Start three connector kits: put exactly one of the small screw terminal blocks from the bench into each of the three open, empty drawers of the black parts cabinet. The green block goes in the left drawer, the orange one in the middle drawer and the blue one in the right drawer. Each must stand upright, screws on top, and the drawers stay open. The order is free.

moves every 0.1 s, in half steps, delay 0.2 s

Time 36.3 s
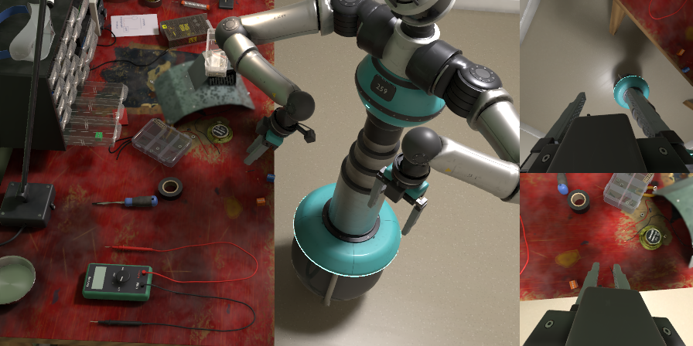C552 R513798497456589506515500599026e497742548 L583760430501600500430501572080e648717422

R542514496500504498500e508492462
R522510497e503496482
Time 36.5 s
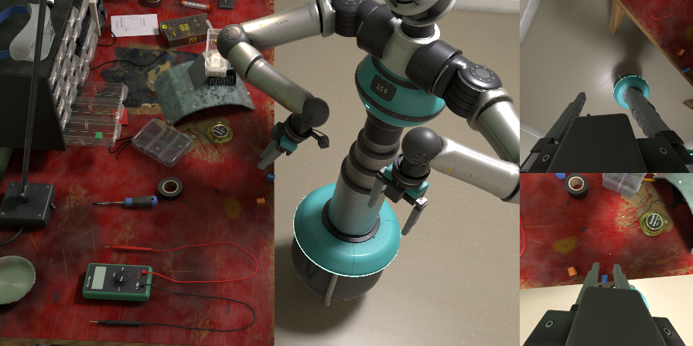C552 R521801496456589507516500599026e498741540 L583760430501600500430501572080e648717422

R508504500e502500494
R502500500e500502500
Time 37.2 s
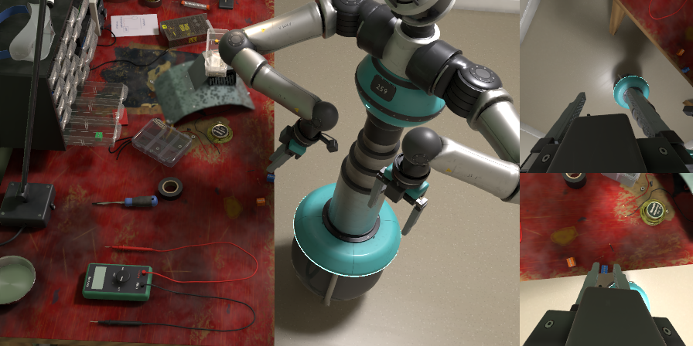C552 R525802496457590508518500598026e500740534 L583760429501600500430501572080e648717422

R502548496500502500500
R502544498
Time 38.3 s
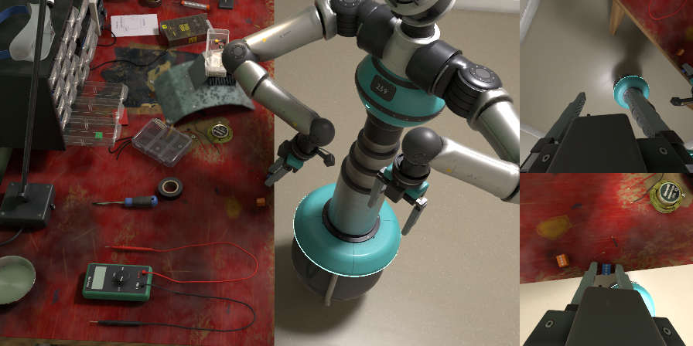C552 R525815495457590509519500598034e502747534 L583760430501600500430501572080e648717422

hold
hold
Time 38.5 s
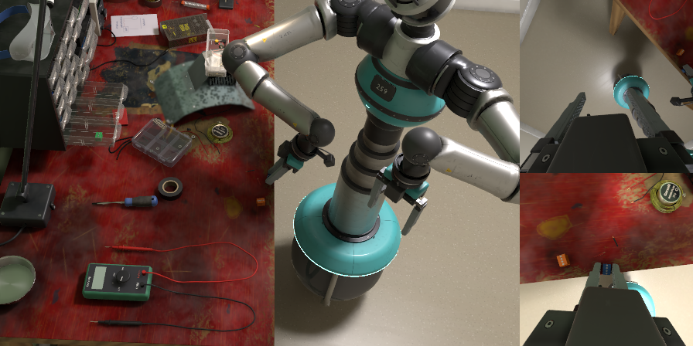C552 R525815495457590509519500598017e502747534 L583760430501600500430501572080e648717422

R492490504
R480470509
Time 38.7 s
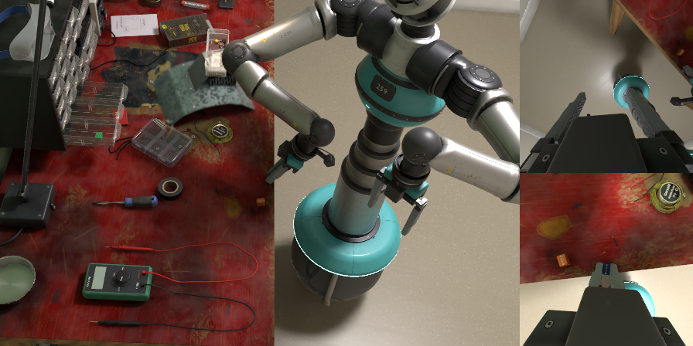C552 R525815495457590509519500598014e502747534 L583760430501600500430501572080e648717422

R461452518
R437442529500498500500e469444566
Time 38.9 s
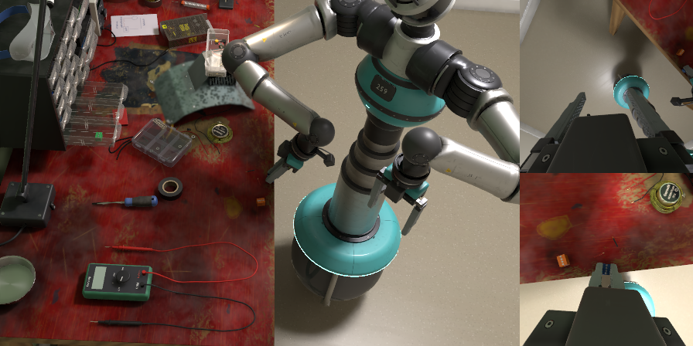C552 R524813496457590509519500598014e500745536 L583760429501600500430501572080e648717422

R420440538500494500500e470438590
R414446542500494500500e481448599
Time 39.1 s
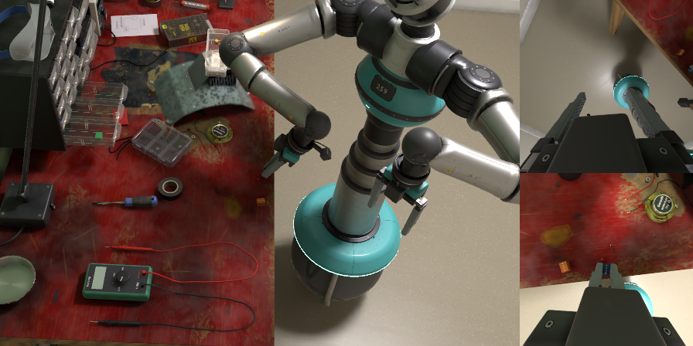C552 R519807498457590508519500598014e497739542 L583760429501600500430501572080e648717422

R410454543500496500500e491456603
R406460543500496500500e501462600
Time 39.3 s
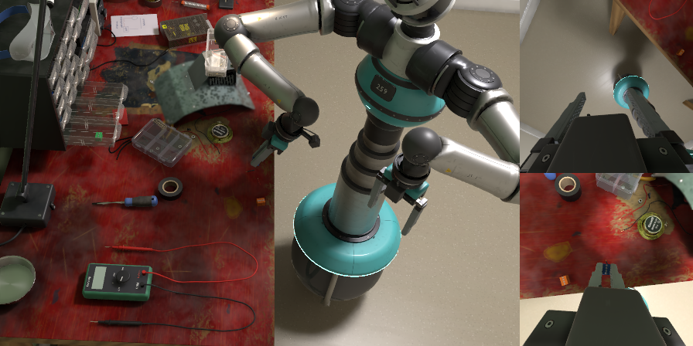C552 R512802501457590507517500599014e496736548 L583760429501600500430501572080e648717422

R404464545500496500500
R404466545500494500500
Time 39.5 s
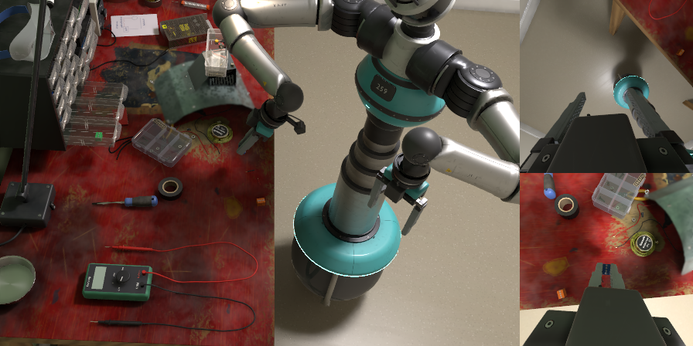C552 R500796507457590506515500599014e495729565 L583760429501600500430501572080e648717422

R404470545500494502500
R402474545500496502500
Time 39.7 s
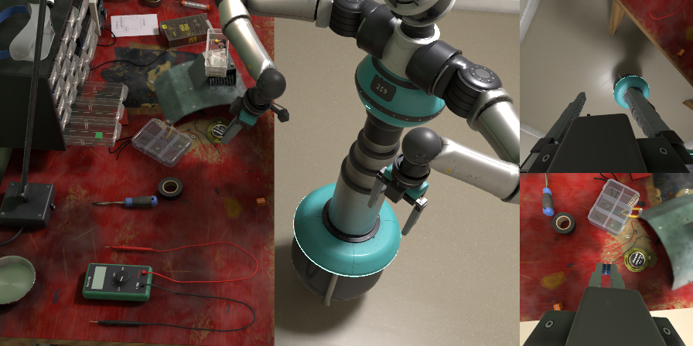C552 R489792512457590505513500599014e496727575 L583760430501600500430501572080e648718422

R400476543500496502500
R400478545500494500500
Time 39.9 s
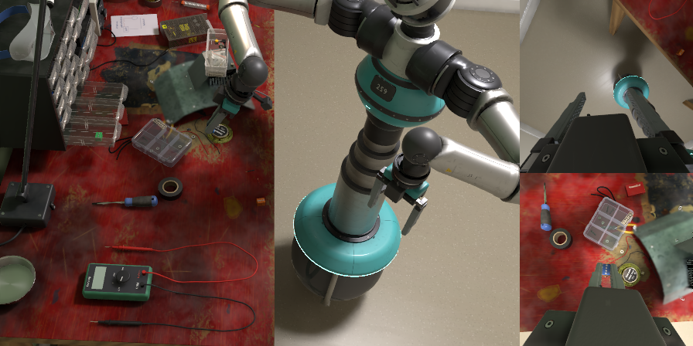C552 R482790516457590505511500599014e498726579 L583760430501600500430501572080e648718422

R400480545500494500500
R400482543500494502500
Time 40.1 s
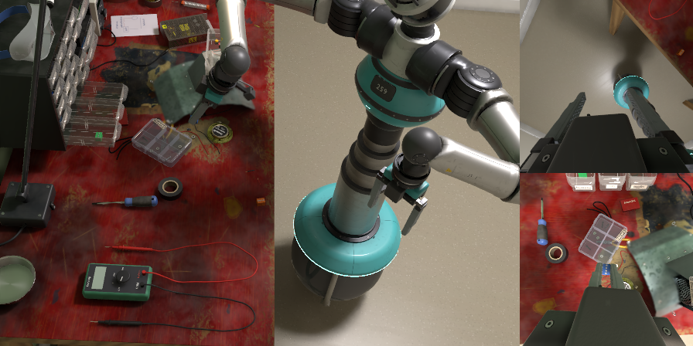C552 R471787520457590504510500600014e500725585 L583760430501600500430501572080e648718422

R400484541500494502500e503492510
R398488541500494502500e498492498
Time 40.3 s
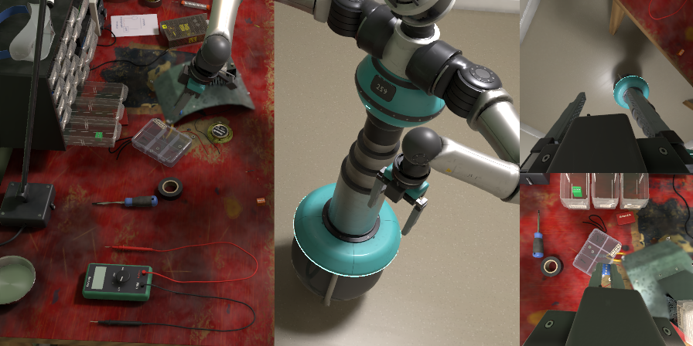C552 R460785525457590503508500600014e501725588 L583760430501600500430501572080e648718422

R396490541e493496488
R396494537500496502500e489500477
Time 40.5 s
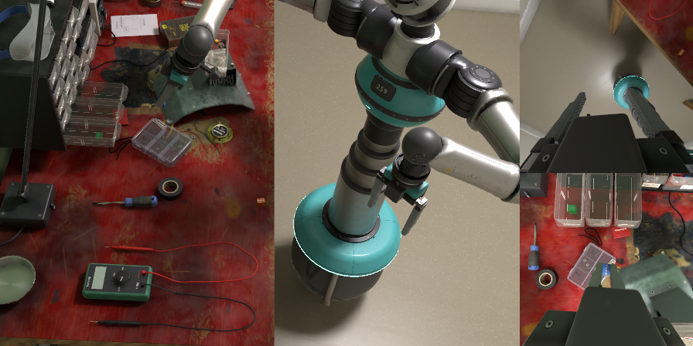C552 R449783530457590502506500600014e502724590 L583760430501600500430501572080e648717422

R405496531500494502500e487500471
R419502526e484502467
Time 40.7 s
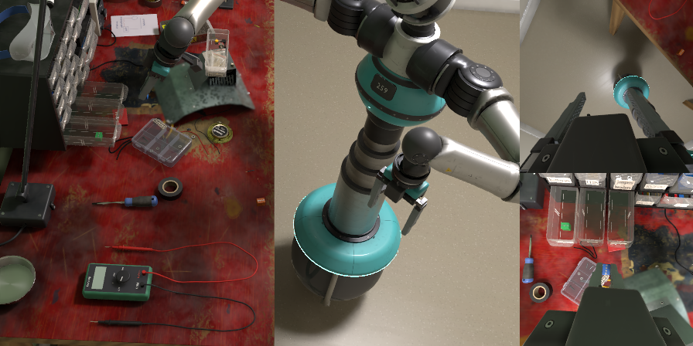C552 R434782535457590501504500600014e501724587 L583760430501600500430501572080e648717422

R437504517502496502500e486504467
R458504508e489502471
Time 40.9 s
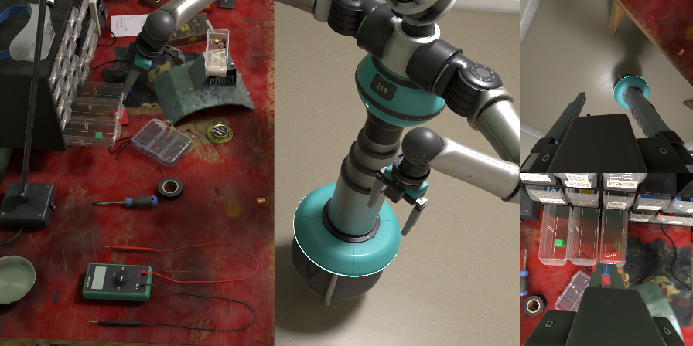C552 R426782538457590500502501600014e500724585 L583760430501600500430501572080e648717422

R476502503
hold
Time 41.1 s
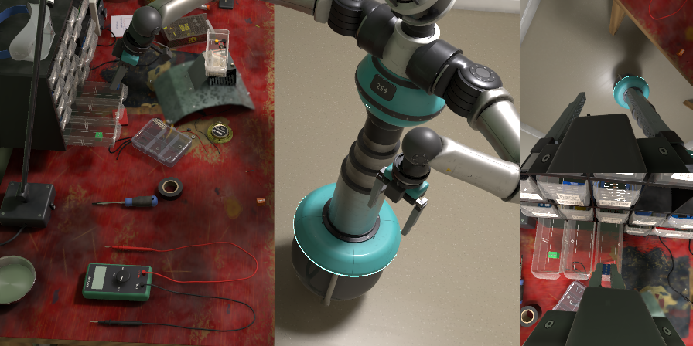C552 R418782540456590500500500600014e498724579 L583760429501600500430501572080e648717422

hold
hold
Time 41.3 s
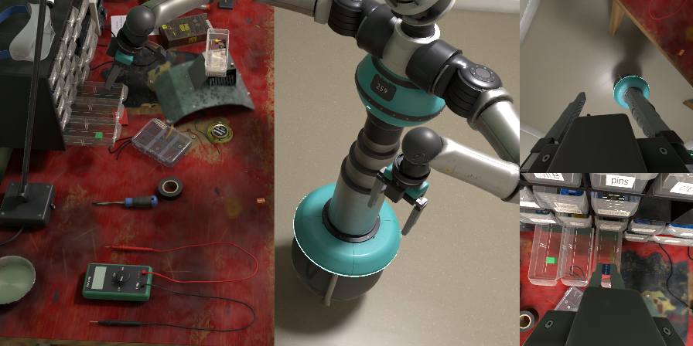C552 R416782540456590500500500600014e497724578 L583760429501600500430501572080e648717422

R500500500
hold
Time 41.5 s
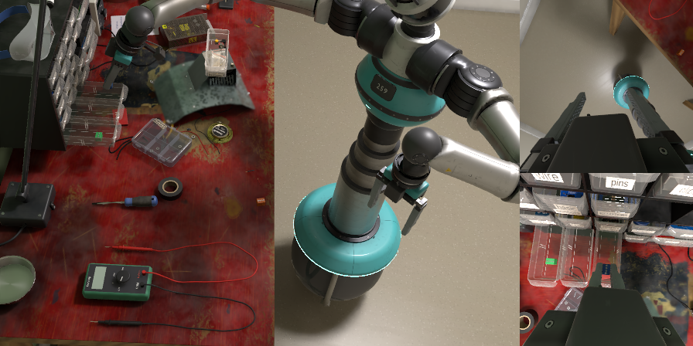C552 R416782540456590500500500600014e497724578 L583760430501600500430501572080e648717422

hold
R492514500
R484530501500498500500
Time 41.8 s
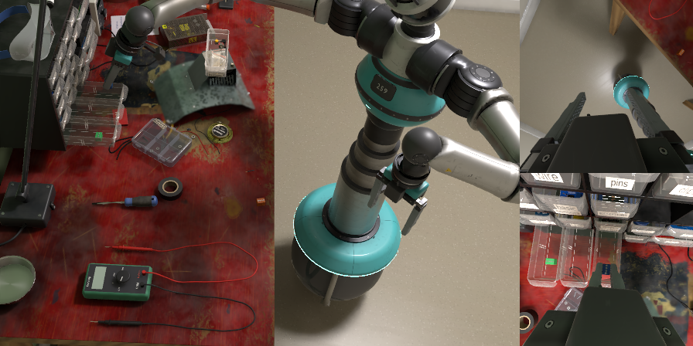C552 R416782540456590500500500600014e497724578 L583760430501600500430501572080e648717422

R486542501
R492546500
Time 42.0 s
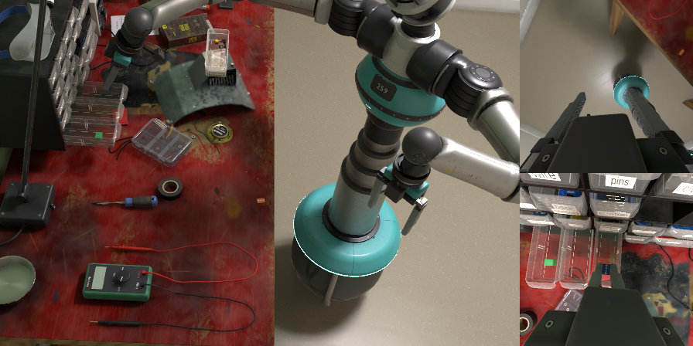C552 R414785540456590500500500600014e497726576 L583760430501600500430501572080e648717422

R496542500
R498534502
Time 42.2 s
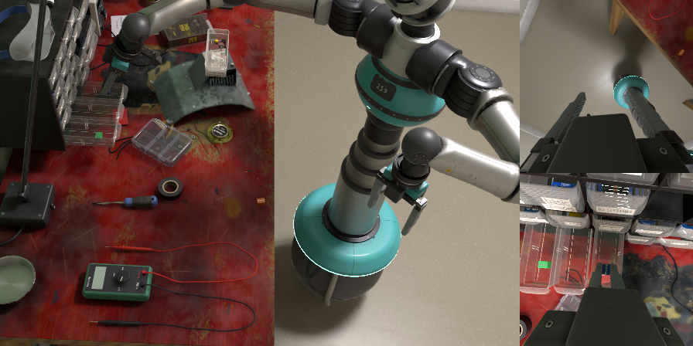C552 R413791540457590500499500600014e497727575 L583760430501600500430501572080e648717422

R500524502
R500514500
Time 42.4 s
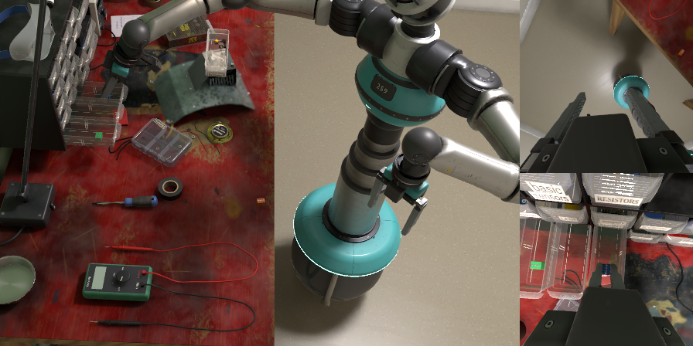C552 R413794540456590500499500600014e496728574 L583760430501600500430501572080e648717422

R500508500
hold
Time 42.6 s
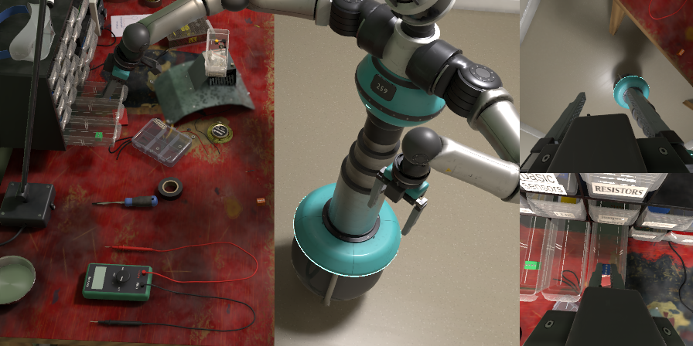C552 R413796541456590500500500600014e496730574 L583760430501600500430501572080e648717422

hold
R500506500500500500510
R500506500500500500507
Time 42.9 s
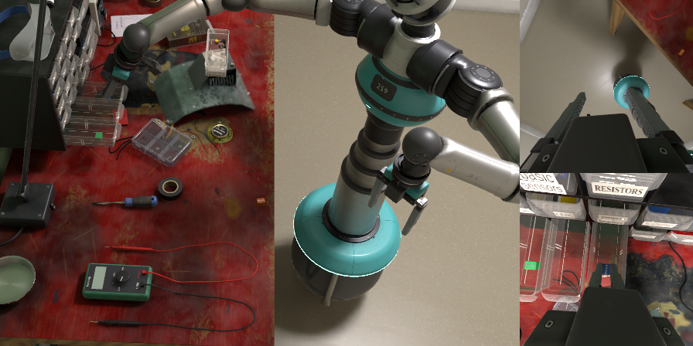C552 R413796541456590500500500600014e496730574 L583760430501600500430501572080e648717422

hold
hold
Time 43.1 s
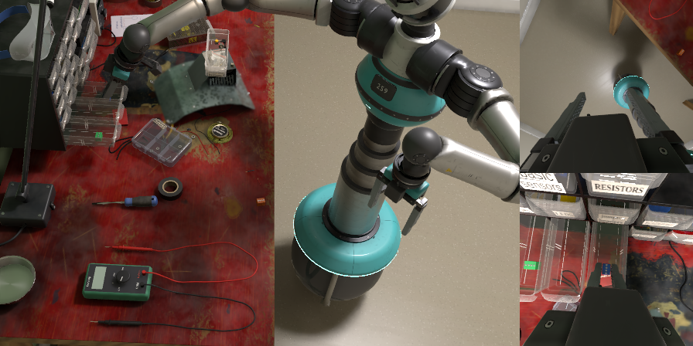C552 R413796541456590500500500600022e496730574 L583760430501600500430501572080e648717422

R504488498
R512468499
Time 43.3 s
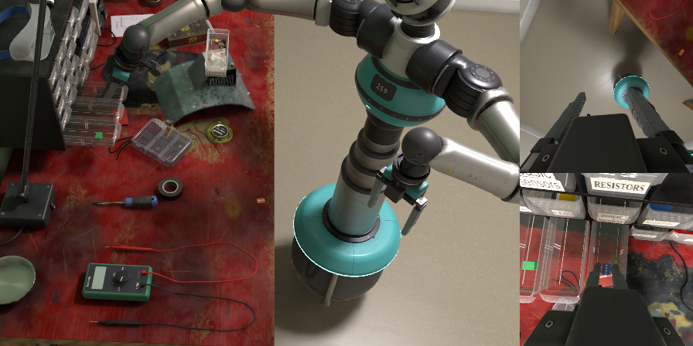C552 R413797541456590500500500600021e496730574 L583760430501600500430501572080e648717422

R526446497
R541432488498498498500
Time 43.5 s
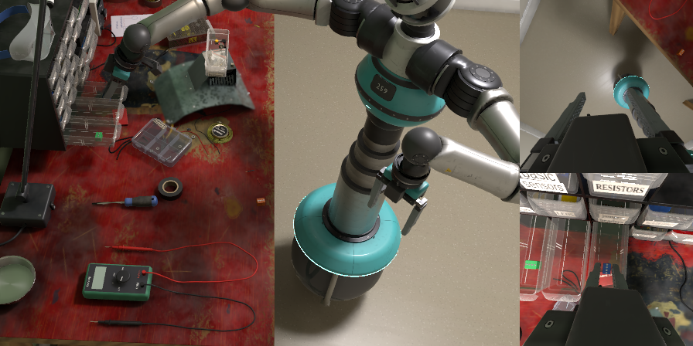C552 R414793540456590500499500600021e497729576 L583760429501600500430501572080e648717422

R561440473498496498500
R580464456500496498500e514482533 Le500502500
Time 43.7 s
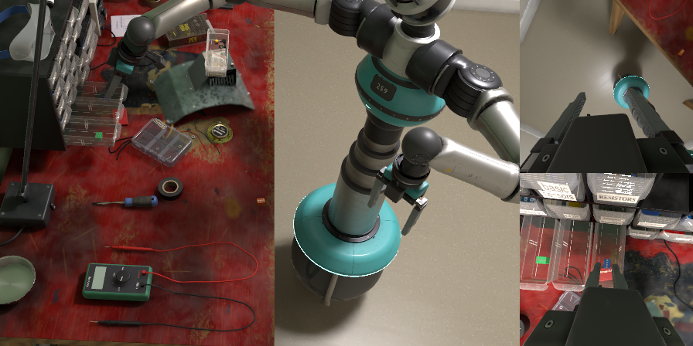C552 R418786539456590499499500600021e498726580 L583760430501600500430501572080e648717422

R591488443502494498500e509488520
R593502439500494498500
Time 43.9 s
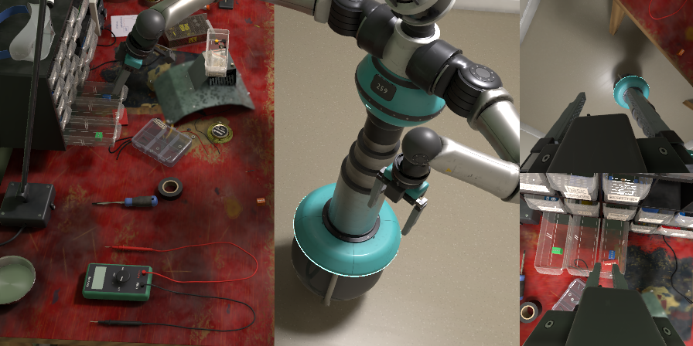C552 R424782536456590498498501600021e499725583 L583760430501600500430501572080e648717422

R593508441500494498500
R593512439500494496500
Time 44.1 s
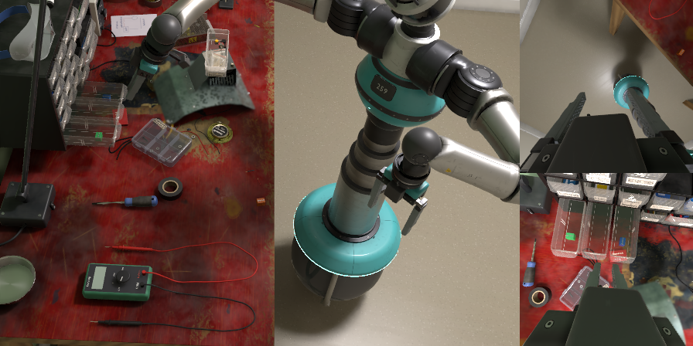C552 R437781529456590497495500600021e500724586 L583760429501600500430501572080e648718422

R591514437500494496500
R591516437500494498500
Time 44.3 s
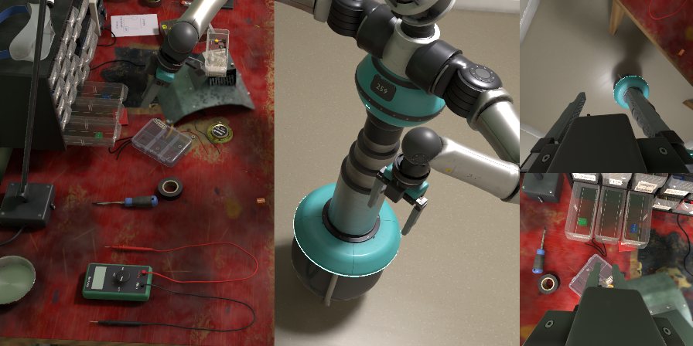C552 R447782522457590496493500600021e500724586 L583760430501600500430501572080e648718422

R591518439500494498500e486500469
R589520439500492498500e484500459
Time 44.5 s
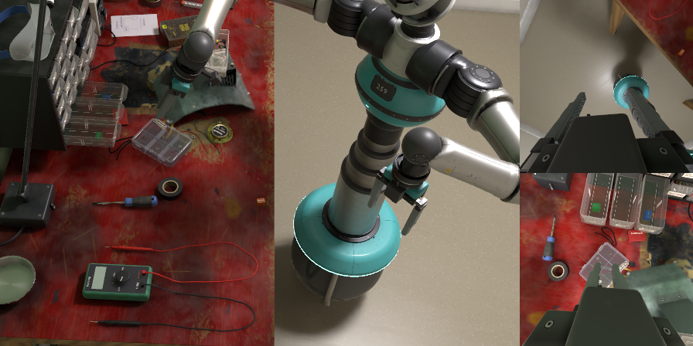C552 R457784516457590496490500600021e499725583 L583760430501600500430501572080e648718422

R589520439500492498500e484500451
R591522439500494498500
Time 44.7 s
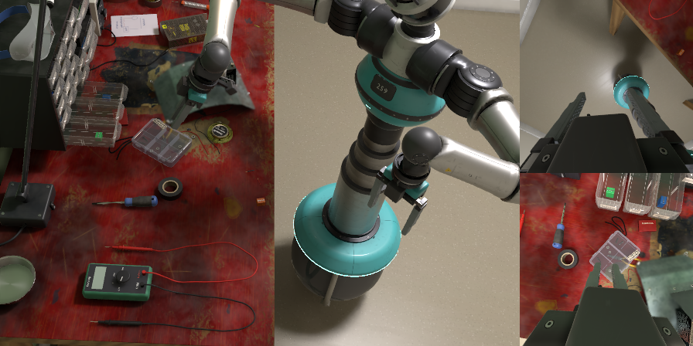C552 R467786509458590494488500599021e498724579 L583760430501600500430501572080e648717422

R589522439500494498500
R589526439500494498500
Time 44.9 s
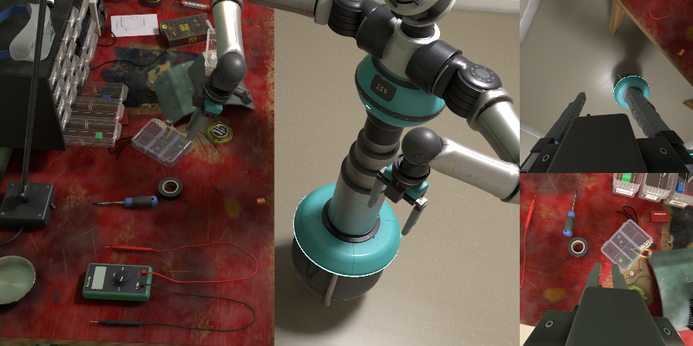C552 R477788503458590493485500599021e496725573 L583760430501600500430501572080e648718422

R589526439500494498500
R589528441502494498500e496514414
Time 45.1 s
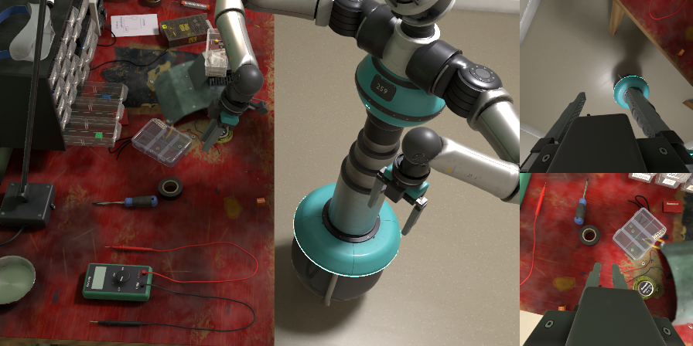C552 R487791496459591492483500599021e495727565 L583760430501600500430501572080e648718422

R589528441502494498500e503516406
R587530442500494498500e509520409
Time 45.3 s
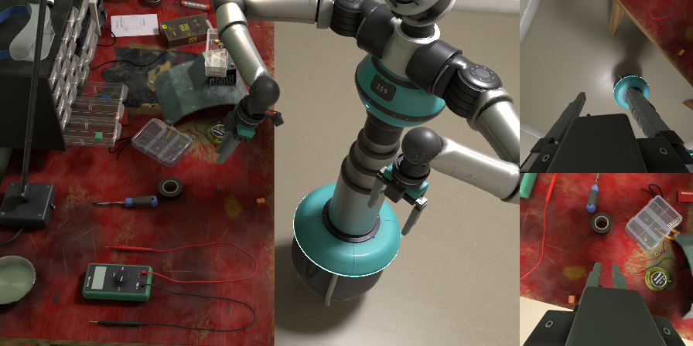C552 R494793491459591492481500598021e494728560 L583760430501600500430501572080e648718422

R579530446500494498500
R568526455500494500500
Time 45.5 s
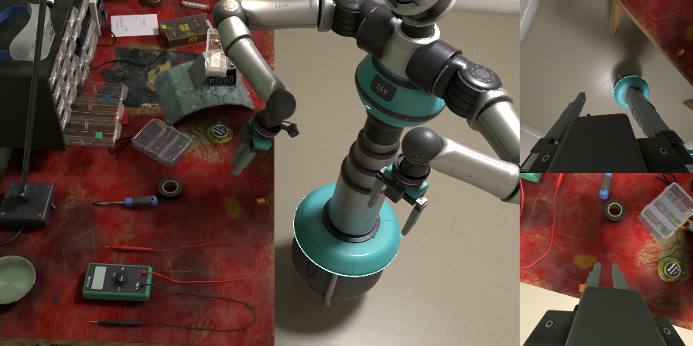C552 R504796485460591492479500598021e495729550 L583760430501600500430501572080e648718422

R552520467
R535514478500496498500
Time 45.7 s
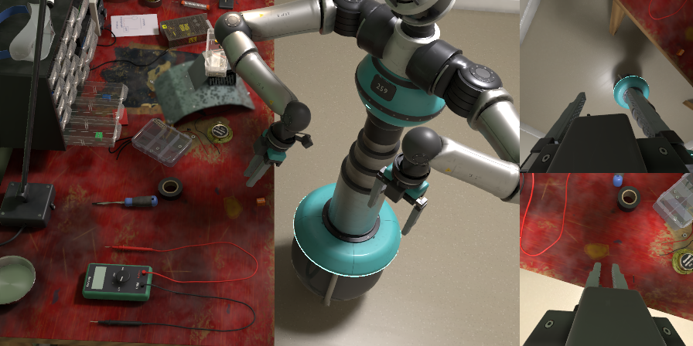C552 R512800479460591491477500597021e497732540 L583760430501600500430501572080e648717422

R519508487
hold
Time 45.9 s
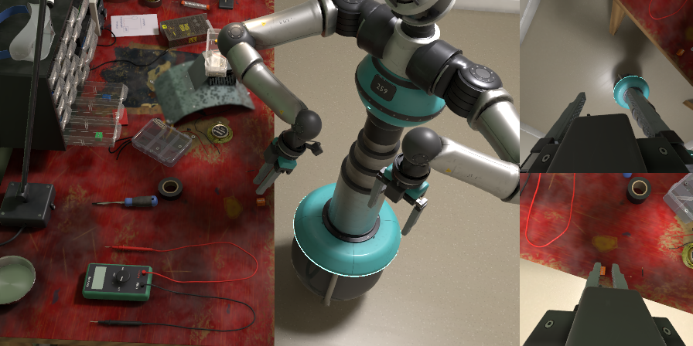C552 R518802476460591490476500597021e499735534 L583760429501600500430501572080e648717422

hold
R500500500
